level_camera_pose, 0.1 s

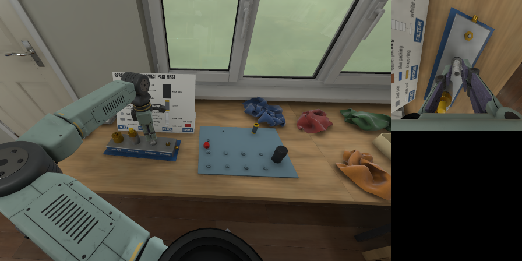R -202 490 485, 0 100 0, 27 0 -96, 22. Base. Camera 1319, 0 69 72, 100 0 0
R450623371500600500527500404022 B500500500

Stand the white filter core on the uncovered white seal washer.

R450622371500600500527500404026
